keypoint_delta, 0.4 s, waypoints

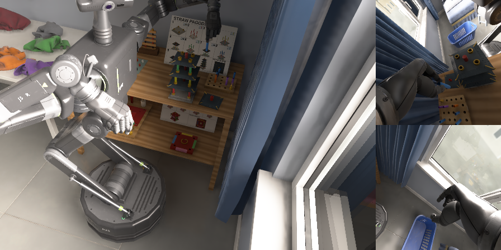R -159 597 572, 0 100 -1, 99 -1 -16, 23, tips 15 20 125, 15 73 125, 7 44 74, -10 40 66, -22 39 59. L 158 677 1328, 0 100 0, 0 0 100, 3, tips 15 -31 125, 17 -52 126, 6 -45 65, -10 -42 58, -22 -41 53. Base. Camera 1757, 6 70 71, 100 -8 0

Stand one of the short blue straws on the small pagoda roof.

R500500500500500500500500500t500500500i500500500m500500500r500500500l500500500 L435461463499500495499500504t502489497i501505499m500500501r500500500l500500499 B500500500
